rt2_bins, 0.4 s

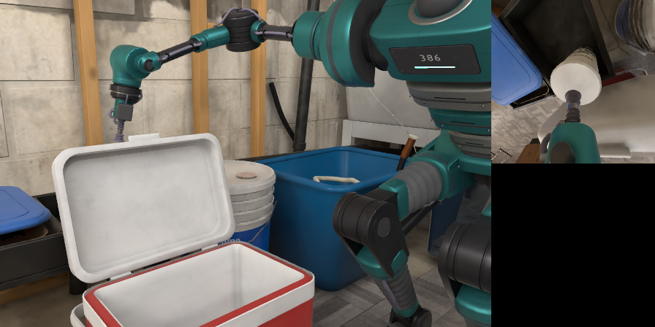R 509 -563 517, 17 -9 -98, -95 25 -19, 40. Camera 856 332 675, -62 -76 -23, -78 63 0

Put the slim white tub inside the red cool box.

0 129 127 107 129 138 128 255
